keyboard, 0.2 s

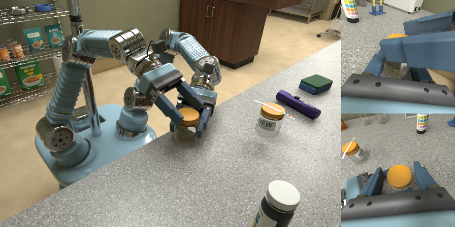R 49 318 476, 67 47 -57, -65 0 -76, 68. L 49 370 477, -33 26 -91, -94 0 34, 57. Camera 1312, 2 57 82, 100 -3 0

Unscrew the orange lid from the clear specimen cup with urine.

R> r1 x40 L> x10
